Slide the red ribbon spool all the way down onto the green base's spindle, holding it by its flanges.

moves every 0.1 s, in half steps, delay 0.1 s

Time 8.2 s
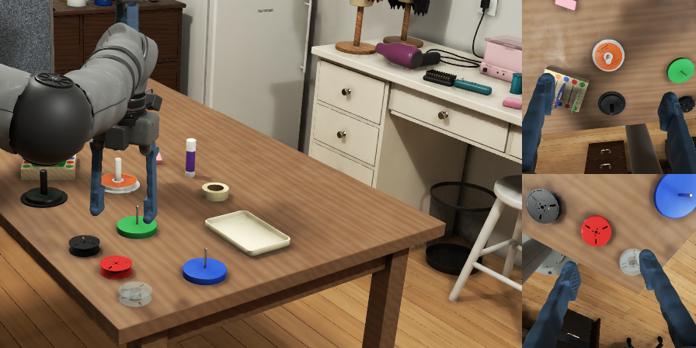C522 R458644545500600500599500486072e451576462 L443606644500600500536500407124e364557667

R483552526500448500500
R484552523502448499500
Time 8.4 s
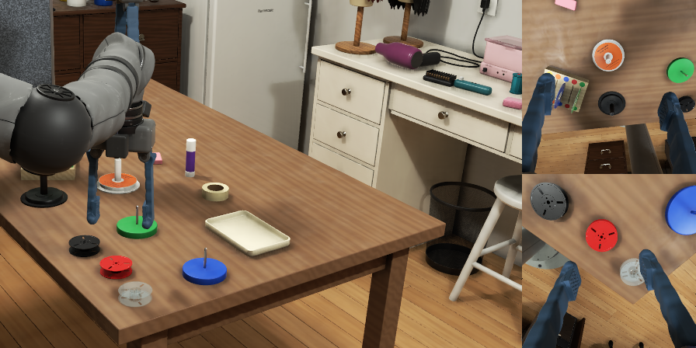C522 R456648548499600499600501501072e450580464 L443606644500600500536500407124e364557667

R487548519502454499500
R491540513502462499500
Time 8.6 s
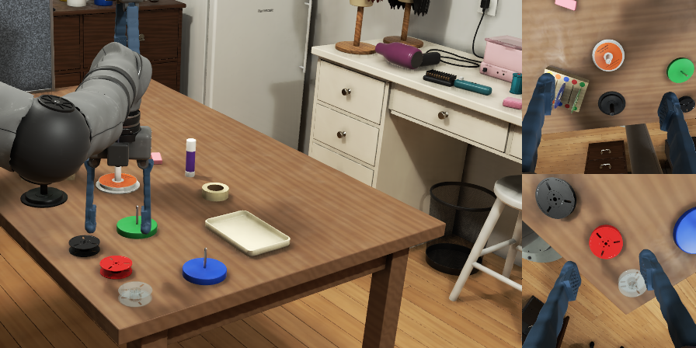C522 R455652549500600500599501515072e449583466 L443606644500600500536500407124e364557667

R494528507500474500500
R497516504
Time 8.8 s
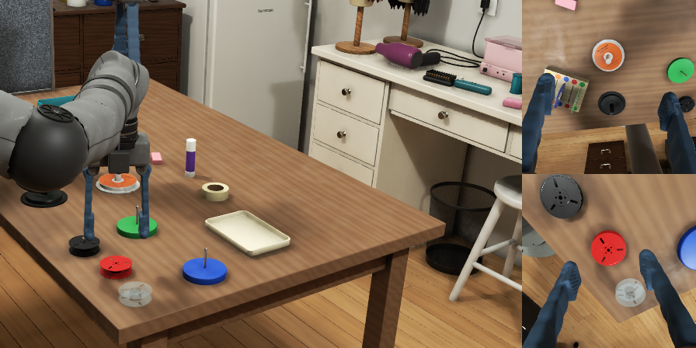C522 R454655551500600500597500526072e448587467 L443606644500600500536500407124e364557667

hold
hold
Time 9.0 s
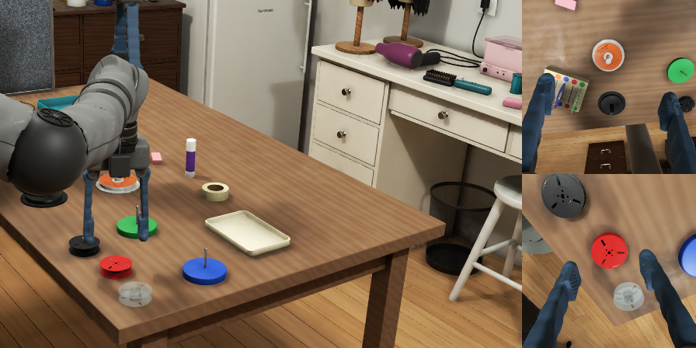C522 R454656551499600500596501529072e448588468 L443606644500600500536500407124e364557667

R500500500500498500500
hold
hold
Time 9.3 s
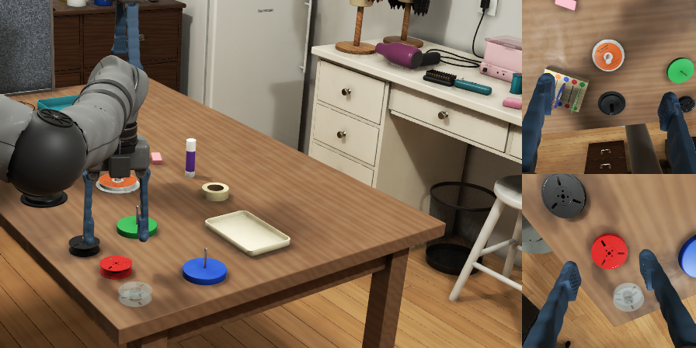C522 R454657551500600500596501530072e448588468 L443606644500600500536500407124e364557667

hold
R500518500
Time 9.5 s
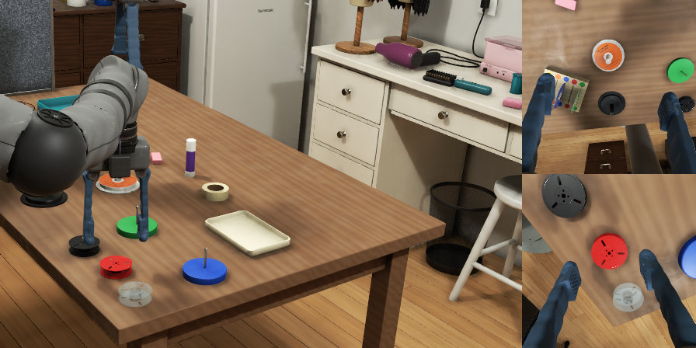C522 R454657551499600500595501530072e448588468 L443606644500600500536500407124e364557667

R500536500
R500558500
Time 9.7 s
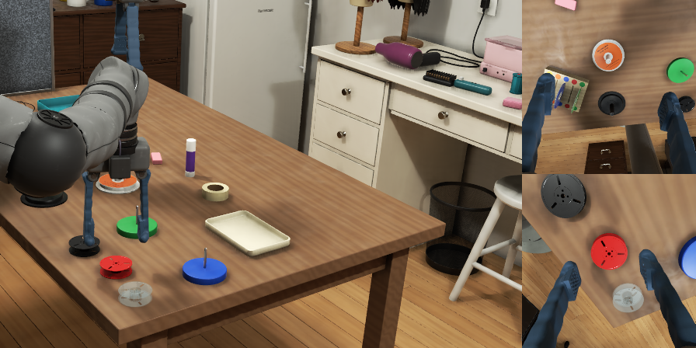C522 R454658551499600500595501530072e447588468 L443606644500600500536500407124e364557667

R500568500
R500564500
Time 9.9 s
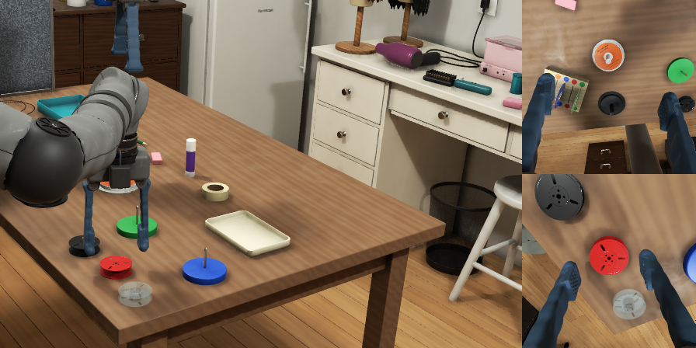C522 R454663551499600500595501530072e447591468 L443606644500600500536500407124e364557667

R498552501
R500532500
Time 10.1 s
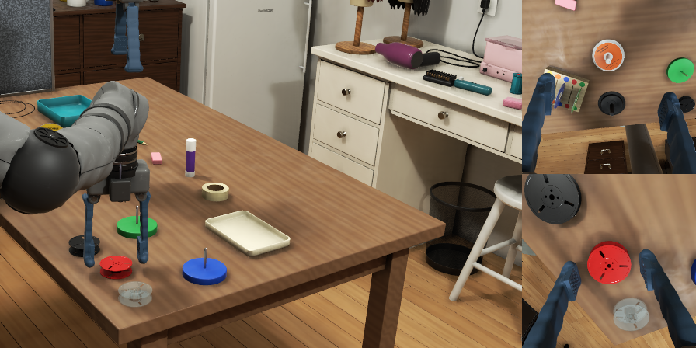C522 R454668551499600499595501530072e445594469 L443606644500600500536500407124e364557667

hold
hold
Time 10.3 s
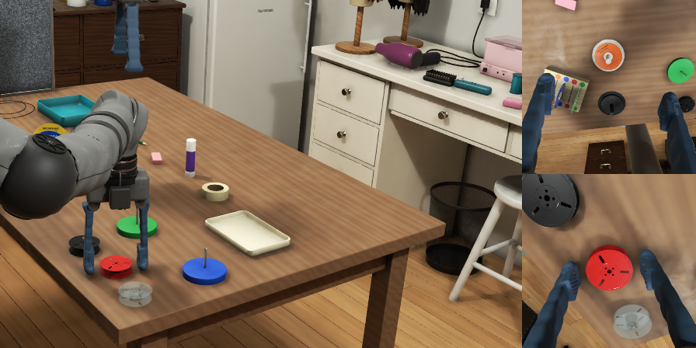C522 R454671551499600499595501530072e444596469 L443606644500600500536500407124e364557667

hold
hold
R500500500500500500476
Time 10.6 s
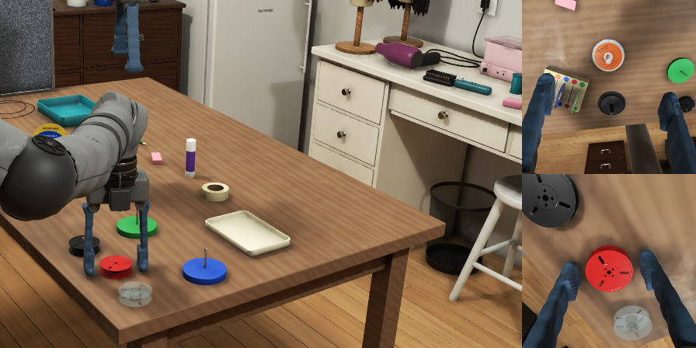C522 R454671551499600500595501530072e444597469 L443606644500600500536500407124e364557667

hold
hold
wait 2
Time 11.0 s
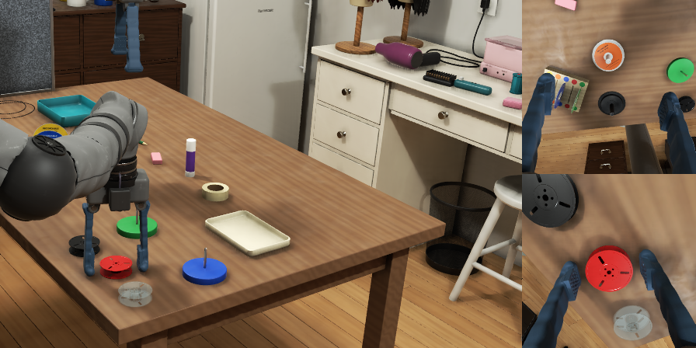C522 R454671551499600500595501530070e444597469 L443606644500600500536500407124e364557667

hold
hold
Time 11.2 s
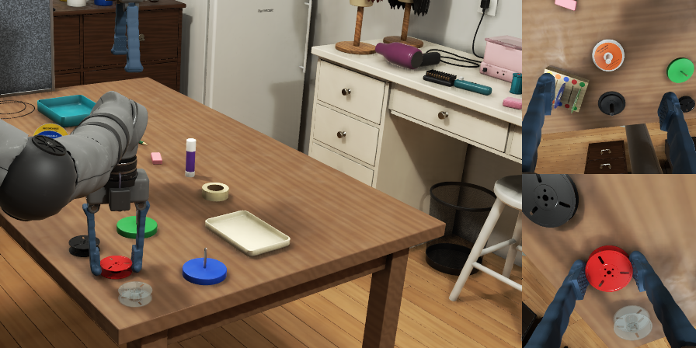C522 R454671551499600500595501530050e444597469 L443606644500600500536500407124e364557667

hold
R499472503
R502442508
R502414523
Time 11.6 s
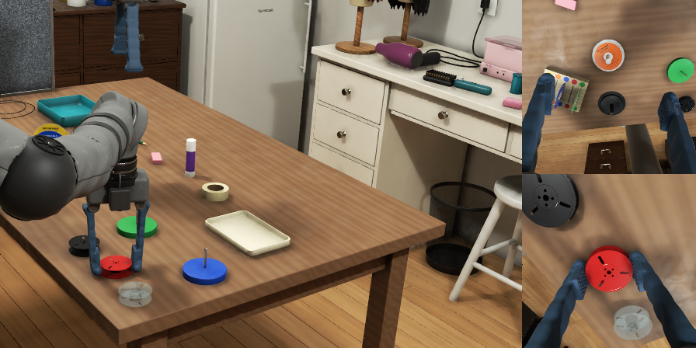C522 R454670551499600500595501530049e444596469 L443606644500600500536500407124e364557667

R502406543
R503420573500500500500
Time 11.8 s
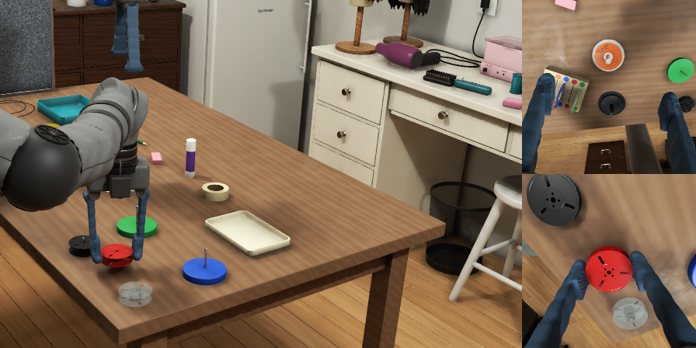C522 R454664552500600500595500530049e446592469 L443606644500600500536500407124e364557667

R506442599e501468597
R508468616
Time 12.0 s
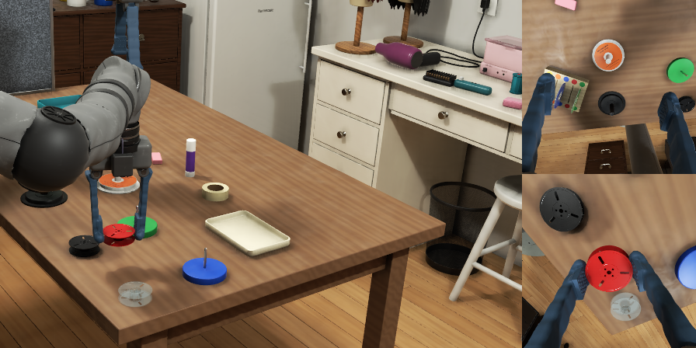C522 R455656557500600500595500530049e448588474 L443606644500600500536500407124e364557667

R509488624
R508502626
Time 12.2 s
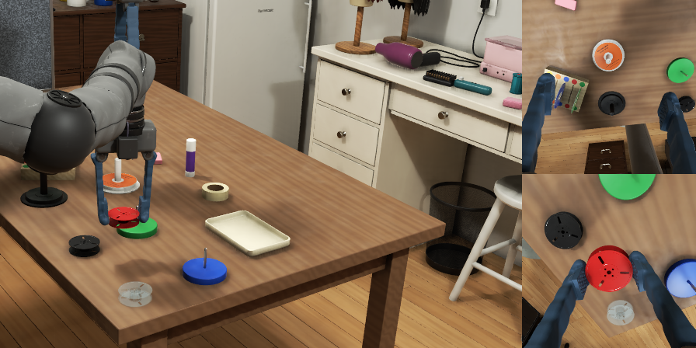C522 R455653566499600500595501530049e447586483 L443606644500600500536500407124e364557667

R507514623
R504522604
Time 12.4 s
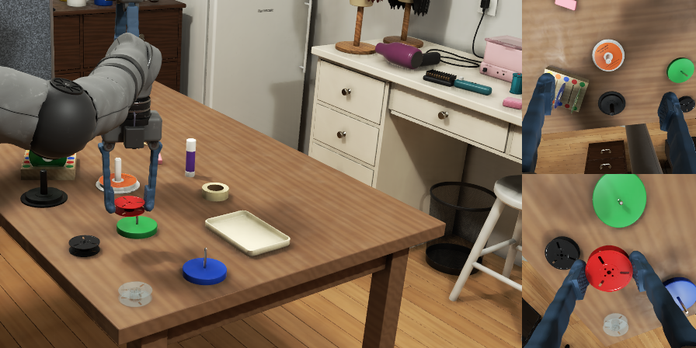C522 R456653576499600499595501530049e445585494 L443606644500600500536500407124e364557667

R504526580
R502520547
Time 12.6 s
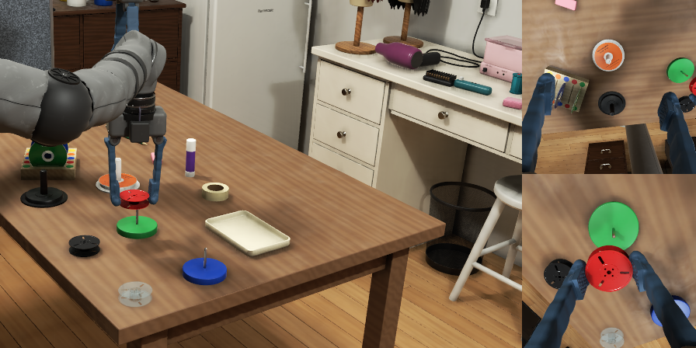C522 R457654585499600499595502530049e441585504 L443606644500600500536500407124e364557667

R502512523
hold
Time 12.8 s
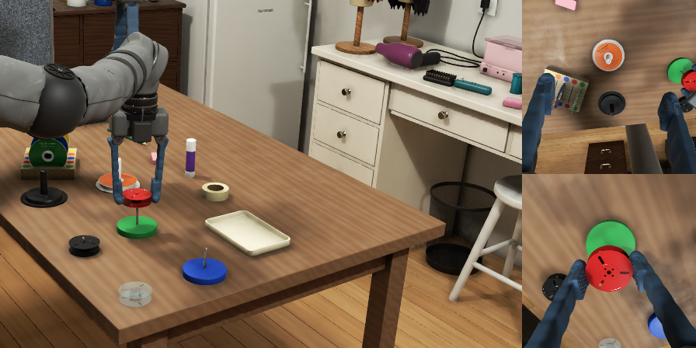C522 R457656590499600499595502530049e438586510 L443606644500600500536500407124e364557667

hold
hold
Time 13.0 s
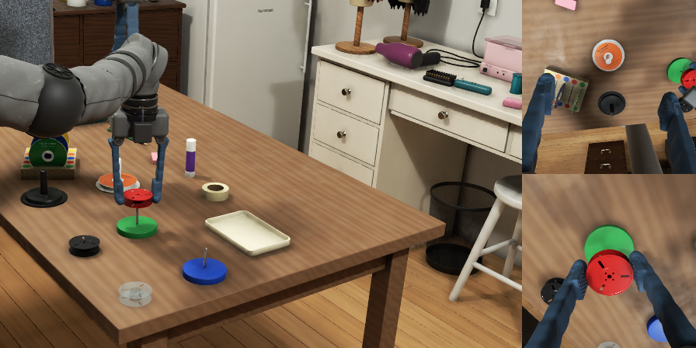C522 R457657591499600499595501530049e438586511 L443606644500600500536500407124e364557667

hold
R500500500501500497494
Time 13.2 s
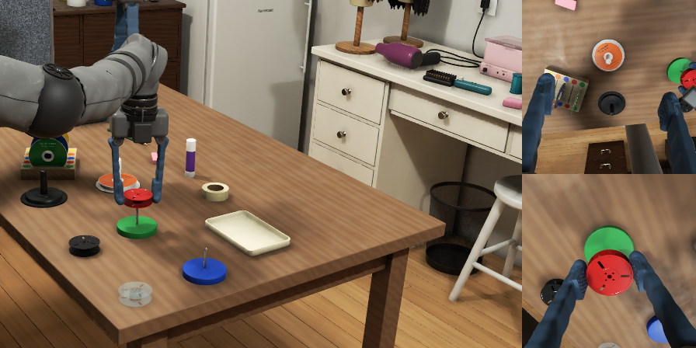C522 R457657592499600500595501530049e438586511 L443606644500600500536500407124e364557667

R501502502499500498500
R500506504
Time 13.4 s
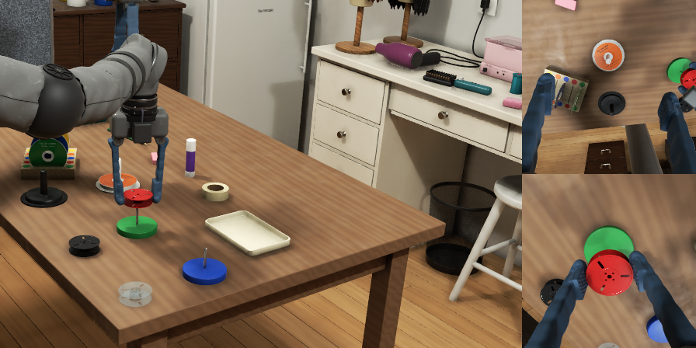C522 R457657592500600500595500530049e438586510 L443606644500600500536500407124e364557667

R500508504497500499500
R498508505
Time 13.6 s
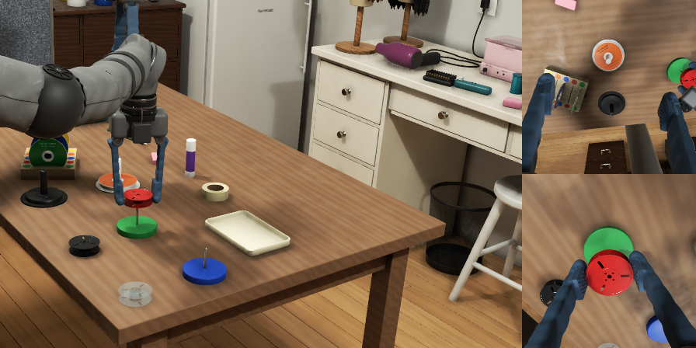C522 R457657592500600500595500530049e438586511 L443606644500600500536500407124e364557667

R498508505
R499510503499500498500
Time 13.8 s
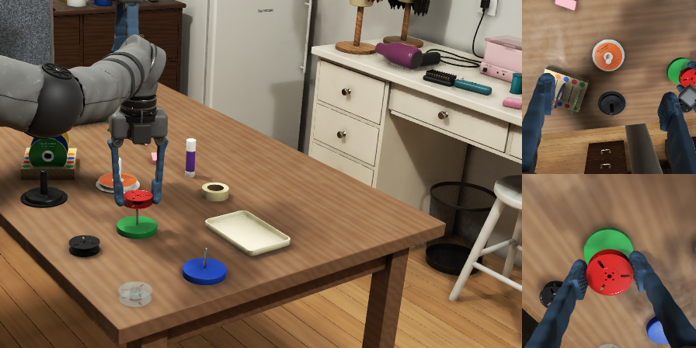C522 R457658592500600499595500530049e437586512 L443606644500600500536500407124e364557667

R501510502
R500510500
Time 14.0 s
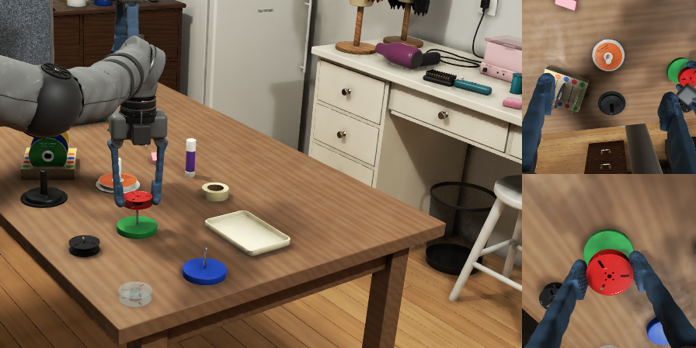C522 R457658593501600499595500530049e437587513 L443606644500600500536500407124e364557667

R500510500
R500512500
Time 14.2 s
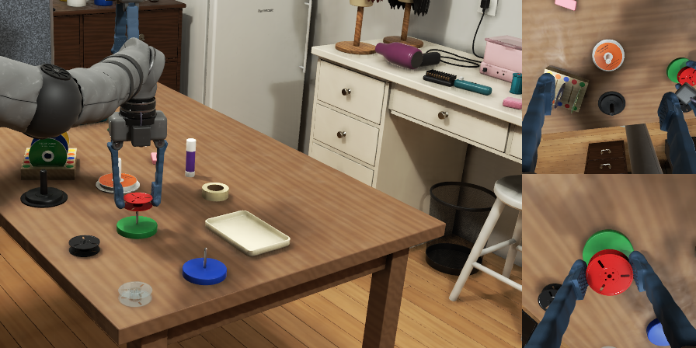C522 R457659593501600499595499530049e436587513 L443606644500600500536500407124e364557667

R500514500
R500514500
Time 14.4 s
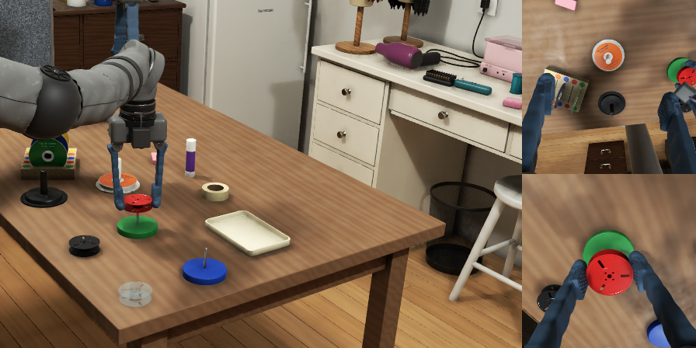C522 R457660593501600499595499530049e436588513 L443606644500600500536500407124e364557667

R500516500
R500514500
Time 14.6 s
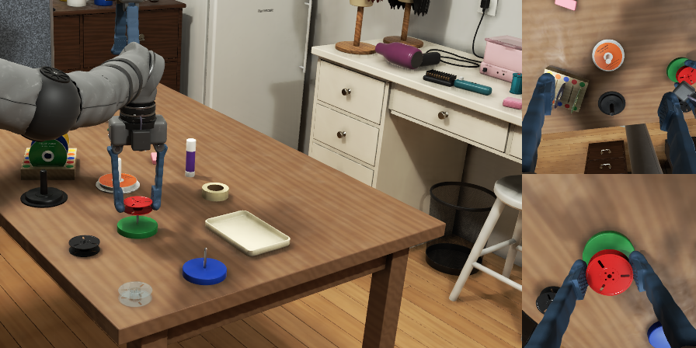C522 R457661593501600499595499530049e436588513 L443606644500600500536500407124e364557667

R500514500
R500514500
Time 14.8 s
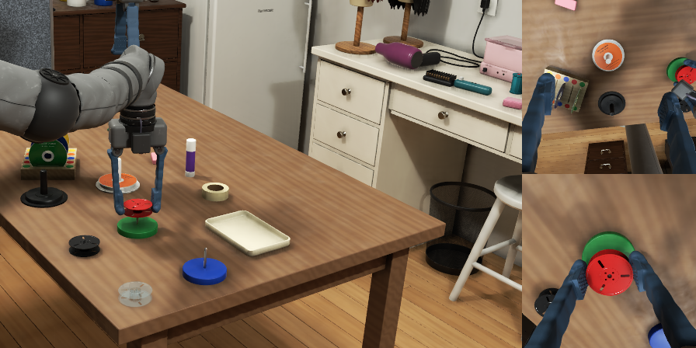C522 R457663593501600498595499530049e436589513 L443606644500600500536500407124e364557667

R500516500
R500516500
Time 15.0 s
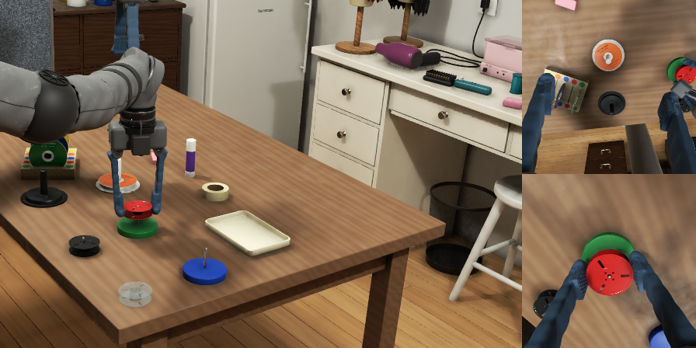C522 R457663593501600499595499530049e435589513 L443606644500600500536500407124e364557667

R500516500
R500516500
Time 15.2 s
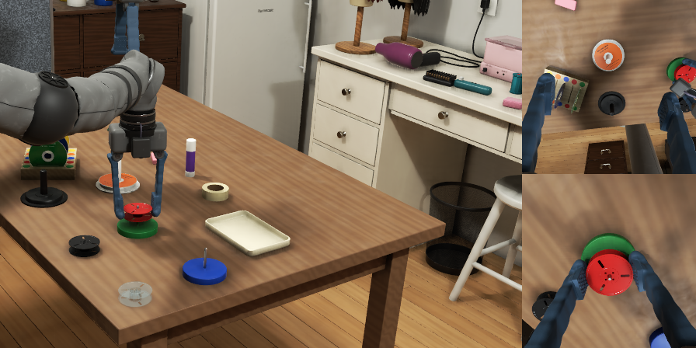C522 R457665593501600499595499530049e435590513 L443606644500600500536500407124e364557667

R500518500
R500518500
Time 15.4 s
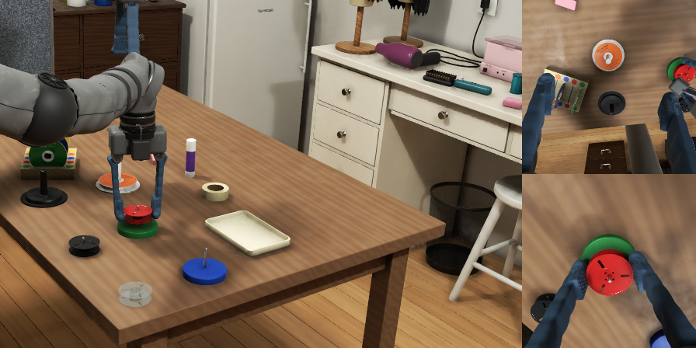C522 R457666593501600499595499530049e435590513 L443606644500600500536500407124e364557667

R500514500
R500512500
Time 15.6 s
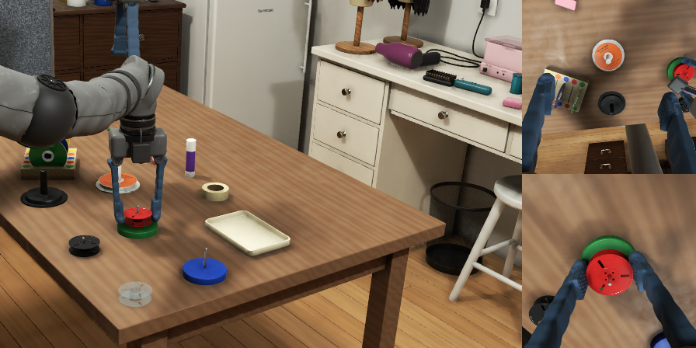C522 R457667593501600499595499530049e434591514 L443606644500600500536500407124e364557667

hold
hold
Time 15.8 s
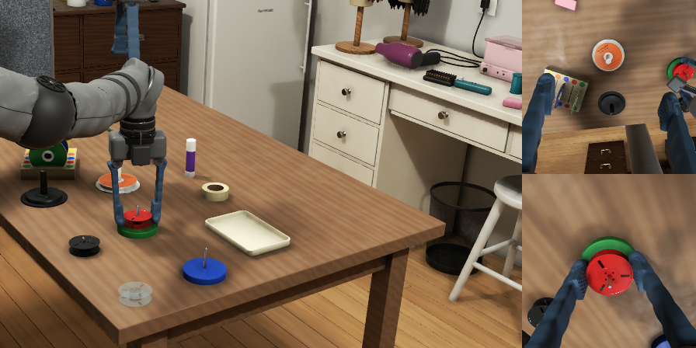C522 R457668593501600499595499530049e434592514 L443606644500600500536500407124e364557667

R500500500500500500523
R500498500
hold
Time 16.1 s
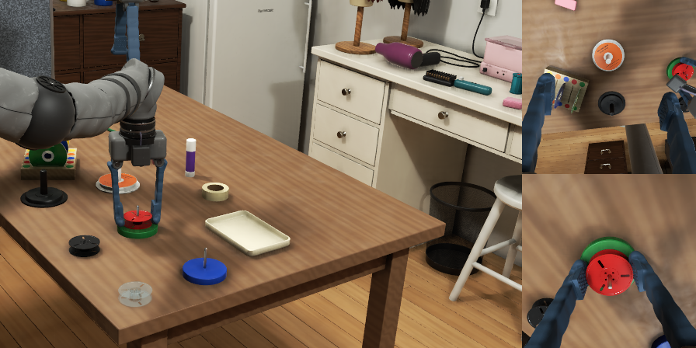C522 R457668593501600499595499530049e434592514 L443606644500600500536500407124e364557667

hold
hold
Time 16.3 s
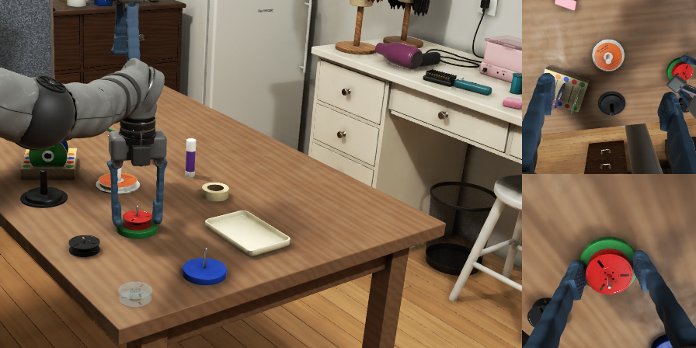C522 R457668593501600499595500530070e434592514 L443606644500600500536500407124e364557667

hold
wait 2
R500468500
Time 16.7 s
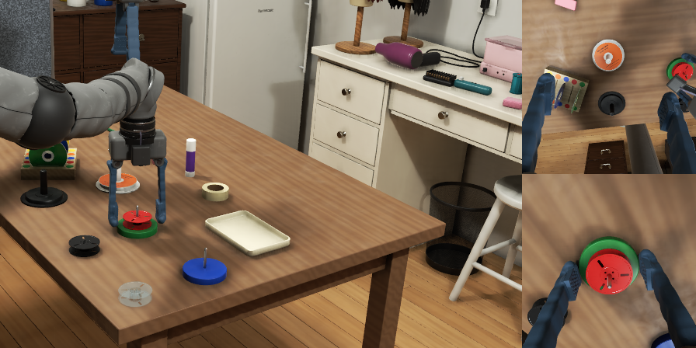C522 R457668593501600499595499530072e434592514 L443606644500600500536500407124e364557667

R500436500
R501400502
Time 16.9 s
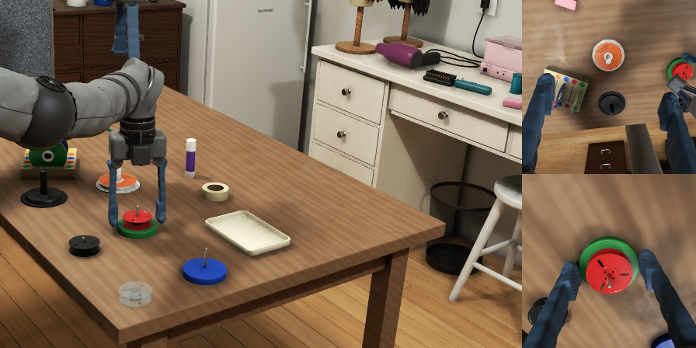C522 R457667592501600499595500530072e434591514 L443606644500600500536500407124e364557667

R498386501
R499390503
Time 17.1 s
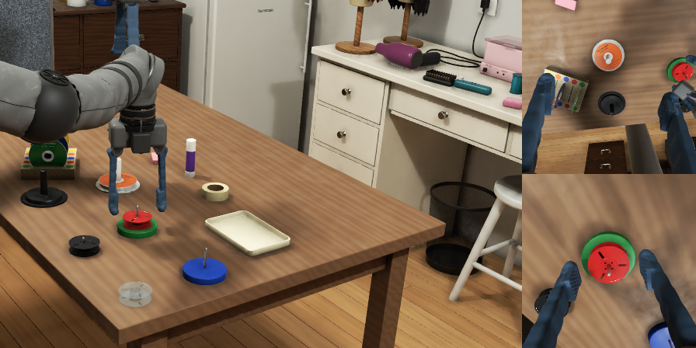C522 R457660593501600499595499530072e436588512 L443606644500600500536500407124e364557667

R500410500
R500444500
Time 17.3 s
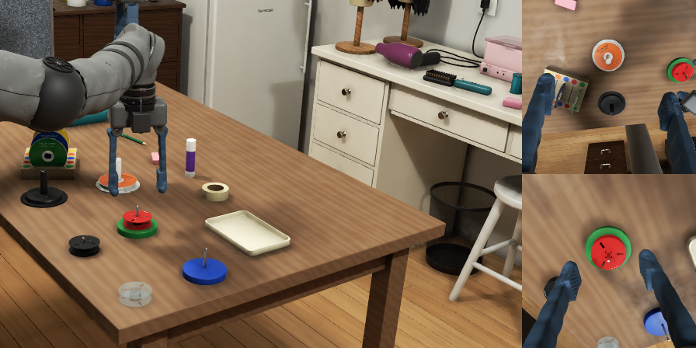C522 R457650593501600499595499530072e438583512 L443606644500600500536500407124e364557667

R498472501
hold
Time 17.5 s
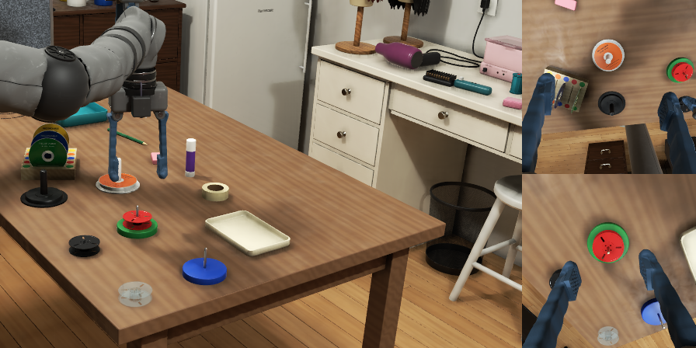C522 R457644593501600499595499530072e439580512 L443606644500600500536500407124e364557667

hold
hold
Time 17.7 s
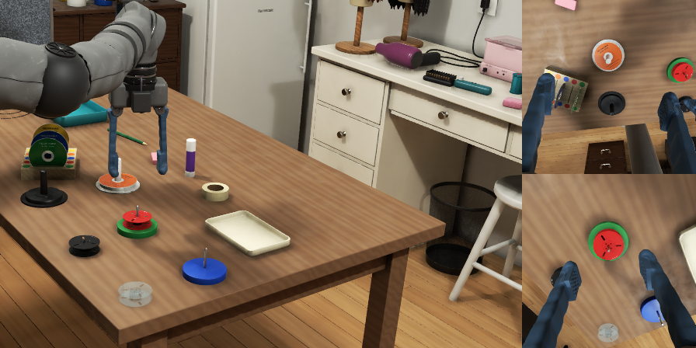C522 R457643593501600499595499530072e440579512 L443606644500600500536500407124e364557667

hold
hold
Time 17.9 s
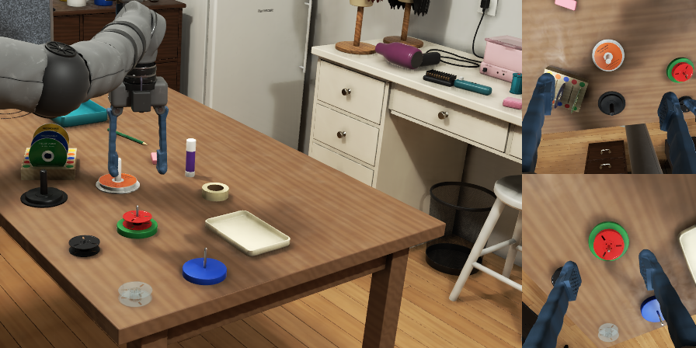C522 R457643593501600499595499530072e439579512 L443606644500600500536500407124e364557667

hold
hold
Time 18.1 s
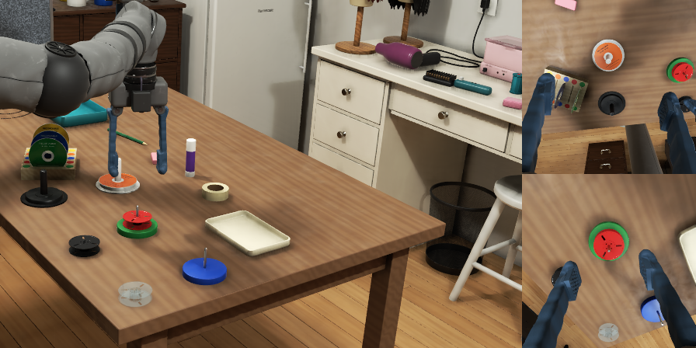C522 R457643593501600499595499530072e439579512 L443606644500600500536500407124e364557667

hold
hold
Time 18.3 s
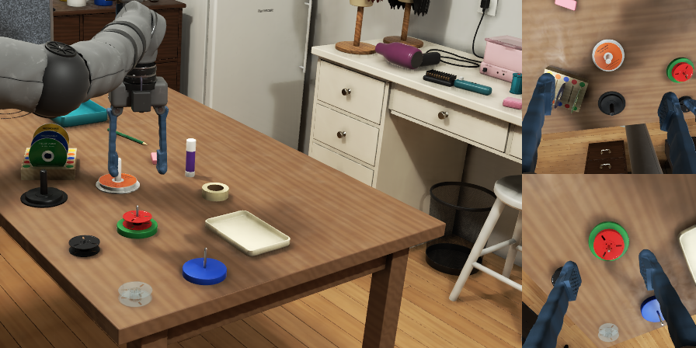C522 R457643593501600499595499530072e439579512 L443606644500600500536500407124e364557667

hold
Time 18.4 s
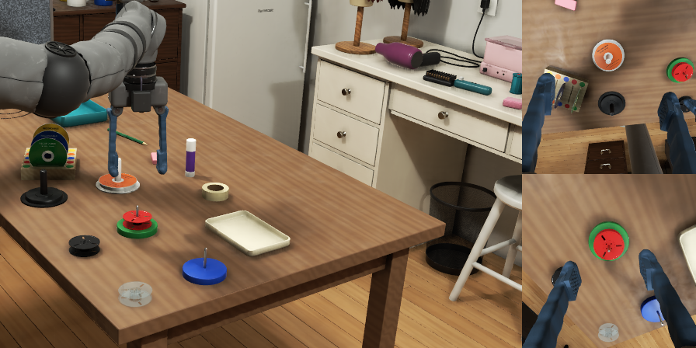C522 R457643593501600499595499530072e439579512 L443606644500600500536500407124e364557667

hold
hold
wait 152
done
